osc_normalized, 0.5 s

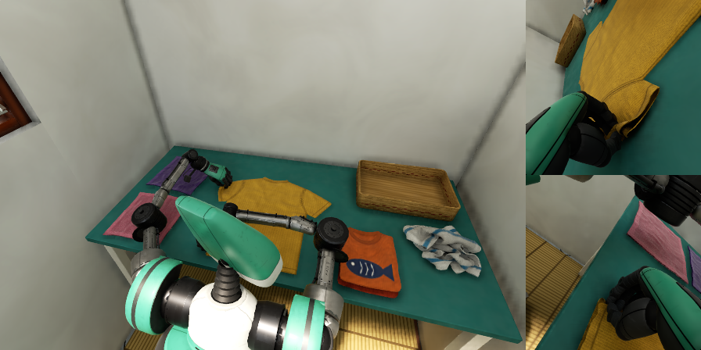R 375 190 813, 0 -5 -100, -2 100 -5, 0, tips 17 50 116, 21 60 123, 4 61 122, -12 65 122, -28 67 110. L 725 294 814, 29 -5 -96, -4 100 -6, 0, tips 17 -45 118, 20 -60 123, 4 -62 122, -12 -64 122, -28 -66 109. Base. Camera -134 -209 1651, 74 25 -62, 30 -95 -4

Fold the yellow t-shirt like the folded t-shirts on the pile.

[-0.001, -0.030, -0.009, 0.000, 0.000, 0.000, 1.00, -0.010, -0.042, 0.044, -0.003, -0.004, 0.009, 0.000, -0.024, 0.003, 0.000, -0.045, 0.000, -0.001, -0.044, 0.000, 0.004, -0.034, -0.013, 0.000, 0.000, 0.000, 1.00, -0.001, -0.012, 0.005, 0.000, 0.023, 0.000, 0.000, 0.028, -0.002, 0.000, 0.030, 0.000, -0.001, 0.033, 0.000, 0.000, 0.000, 0.000]
